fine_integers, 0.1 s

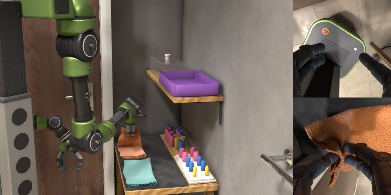R 540 -76 830, 22 24 -94, -64 -69 -33, 6, tips 0 -13 144, 12 10 144, -12 11 145. L 258 60 703, 0 0 -100, 45 -89 0, 56, tips 0 37 145, 12 -36 147, -12 -36 146. Base. Camera -868 -1265 1480, 77 59 -24, 61 -79 0
53954,-7640,83010,-26290,10325,-1712,573,0,-1250,14382,1152,977,14448,-1152,1087,14475,25772,6033,70285,30555,7294,36,5562,0,3684,14533,1151,-3586,14675,-1152,-3589,14635,0,0,0

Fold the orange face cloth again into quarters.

52694,-9014,82784,-25417,9986,-2134,0,0,-200,13925,1152,412,14298,-1151,493,14331,25772,6052,70278,30556,7295,41,5559,0,3680,14535,1151,-3640,14678,-1152,-3624,14640,4,3,0
